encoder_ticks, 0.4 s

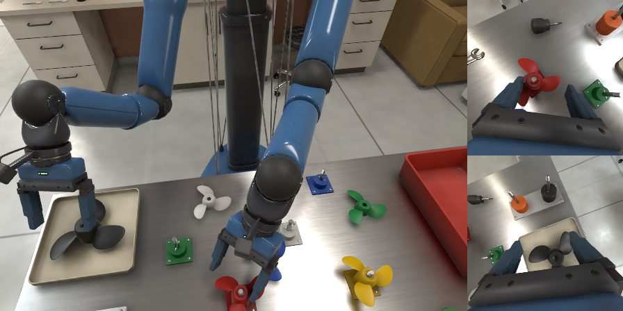R joints 31 25 107 11 -103 165, 576 -467 143, 51 -10 -86, -19 -98 0, 94. L joints -28 45 55 10 -68 163, 699 -155 63, 39 -38 -84, -70 -71 0, 84. Torso joints 656. Camera 883 -177 631, -65 8 -75, 14 99 -1
2401,2333,3270,2169,879,3925,94,1727,2563,2672,2156,1272,3900,84,656

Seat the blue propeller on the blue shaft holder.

2401,2333,3269,2169,880,3924,94,1702,2498,2793,2140,1219,3935,84,656
